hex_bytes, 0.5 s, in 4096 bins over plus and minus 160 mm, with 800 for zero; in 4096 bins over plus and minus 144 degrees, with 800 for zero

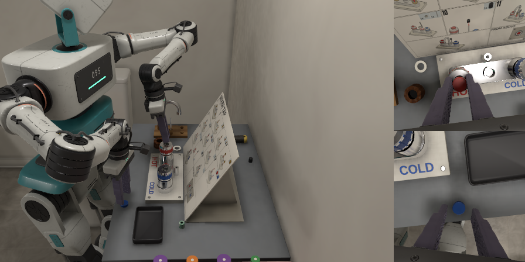R -221 791 845, 0 100 0, -22 0 -98, 44. L -95 701 1069, 19 98 1, 4 0 -100, 25. Base. Camera 840, 2 53 85, 100 -3 0

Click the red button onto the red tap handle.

800800800800800800A738037FA85F800800800FF2800800800
